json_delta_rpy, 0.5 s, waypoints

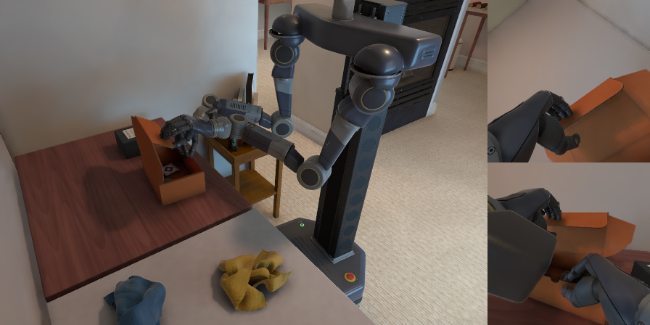R 489 -183 73, 24 66 -71, 94 3 35, 0, tips 15 38 124, 21 52 126, 4 49 125, -12 47 122, -27 51 109. L 567 -114 192, 88 0 -47, -47 0 -88, 38, tips 15 -19 124, 21 -71 125, 3 -74 126, -12 -75 121, -27 -77 109. Base. Camera 786 837 748, -38 -74 -56, -89 46 0

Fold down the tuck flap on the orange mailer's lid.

{"right": {"position": {"x": -0.6, "y": -1.3, "z": 4.5}, "rotation": {"roll": 1.3, "pitch": 0.4, "yaw": -0.7}, "grip": 0.04, "thumb": {"thumb_x": 0.2, "thumb_y": -4.9, "thumb_z": 0.4}, "index": {"index_x": -0.6, "index_y": 5.4, "index_z": 0.6}, "middle": {"middle_x": -0.1, "middle_y": 5.1, "middle_z": 0.4}, "ring": {"ring_x": -0.2, "ring_y": 5.7, "ring_z": 0.4}, "little": {"little_x": 0.4, "little_y": 2.8, "little_z": -0.1}}, "left": {"position": {"x": 1.2, "y": 0.2, "z": -1.8}, "rotation": {"roll": 0.0, "pitch": 0.3, "yaw": 0.1}, "thumb": {"thumb_x": -0.2, "thumb_y": 0.3, "thumb_z": 0.1}, "index": {"index_x": 0.0, "index_y": -2.5, "index_z": 0.5}, "middle": {"middle_x": 0.4, "middle_y": 2.0, "middle_z": -0.3}, "ring": {"ring_x": -0.1, "ring_y": -0.6, "ring_z": 0.0}, "little": {"little_x": 0.0, "little_y": -0.2, "little_z": 0.0}}, "base": {"forward": 0.1, "left": -0.2, "turn_left": 0.0}}
